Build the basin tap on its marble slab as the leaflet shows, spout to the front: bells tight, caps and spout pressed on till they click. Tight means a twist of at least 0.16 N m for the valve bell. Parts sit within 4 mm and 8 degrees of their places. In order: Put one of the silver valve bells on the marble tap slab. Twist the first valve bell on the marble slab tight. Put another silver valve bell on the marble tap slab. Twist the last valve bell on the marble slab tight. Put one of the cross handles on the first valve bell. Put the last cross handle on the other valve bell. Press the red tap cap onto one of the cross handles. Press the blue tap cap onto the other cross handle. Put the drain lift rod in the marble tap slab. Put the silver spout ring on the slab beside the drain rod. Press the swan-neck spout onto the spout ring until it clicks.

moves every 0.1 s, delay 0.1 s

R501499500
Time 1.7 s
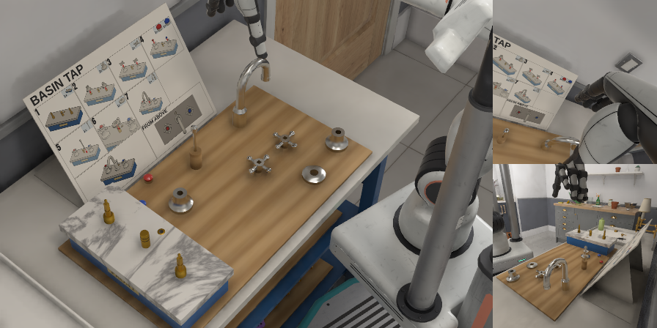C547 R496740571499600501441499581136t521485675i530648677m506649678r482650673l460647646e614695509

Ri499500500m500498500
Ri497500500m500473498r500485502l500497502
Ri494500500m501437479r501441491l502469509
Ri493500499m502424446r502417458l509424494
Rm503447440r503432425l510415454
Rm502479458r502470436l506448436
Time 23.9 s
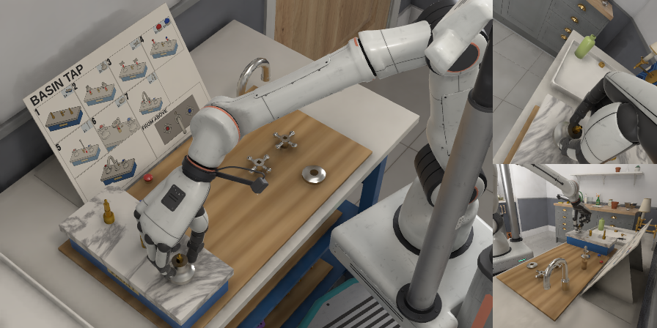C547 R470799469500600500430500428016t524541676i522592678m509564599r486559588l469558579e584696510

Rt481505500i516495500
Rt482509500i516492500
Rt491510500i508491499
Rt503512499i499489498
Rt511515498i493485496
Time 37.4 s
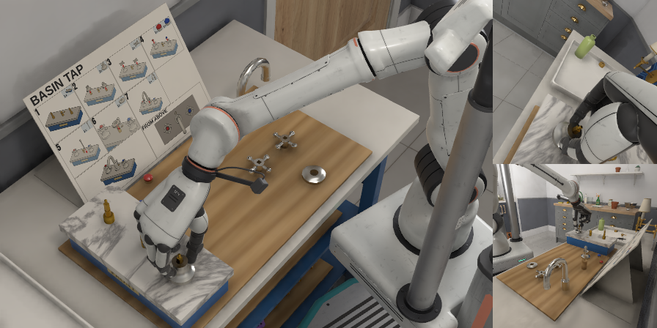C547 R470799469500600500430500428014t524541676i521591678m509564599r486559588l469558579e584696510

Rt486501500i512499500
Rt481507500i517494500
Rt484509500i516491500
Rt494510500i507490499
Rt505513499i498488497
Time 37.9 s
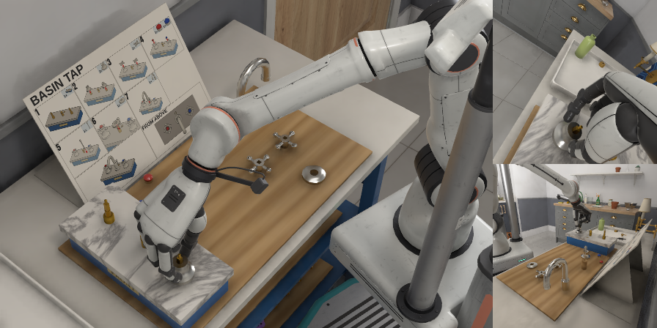C547 R470799469500600500430500428006t503547677i541586678m509564599r486559588l469558579e584696510

Rt511515498i492485496
Rt514511499i493490497
Rt514510499
Rt515511498i495491496
R501500500t515512497i494491496
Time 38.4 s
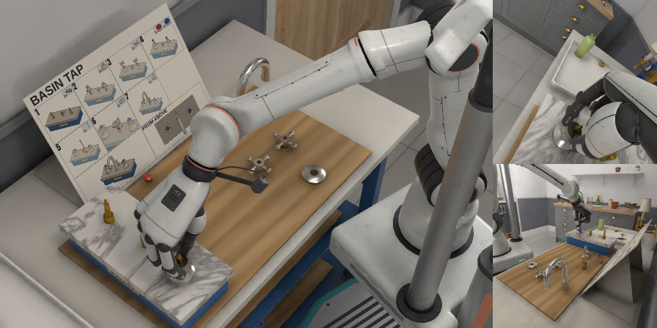C547 R470799469500600500430500428002t506548677i537580678m509564599r486559588l469558579e584696510

Rt515513496i492491495
Rt516514495i492490495
Rt515515495i493488495
Rt514517494i494487495
Rt512518495
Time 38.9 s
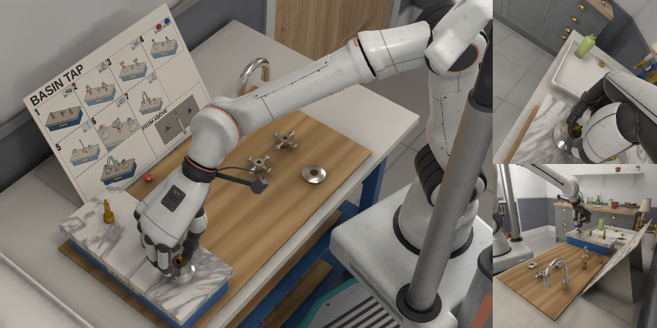C547 R470800469500600500430500428010t517544677i526587678m509564599r486559588l469558579e584696510

Rt506501499i497502500
Rt503498499i499504500
Rt502496499i499505500
Rt498497500i502503500
Rt490500500i509501500
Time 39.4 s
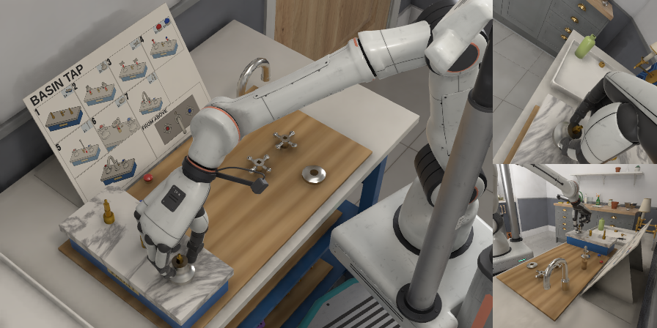C547 R470800469500600500430500428016t524540676i521592677m509564599r486559588l469558579e584696510

Rt483505500i516496500
Rt482509500i517492500
Rt489510500i510491500
Rt500511500i501489499
Rt509514499i494486497
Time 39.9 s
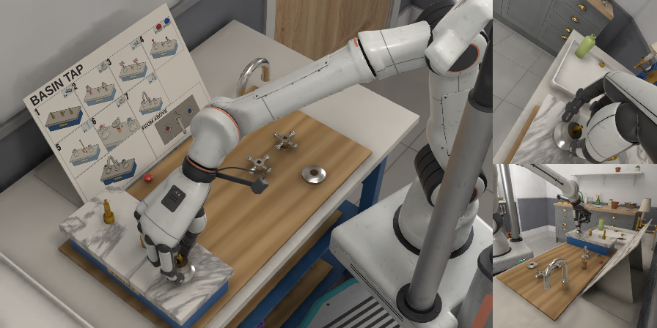C547 R470800469500600500430500428004t503548677i541584678m509564599r486559588l469558579e584696510

Rt512516497i492485495
Rt513511499i494491497
Rt514510498i494491496
Rt515511498i494492496
Rt515512496i493491495
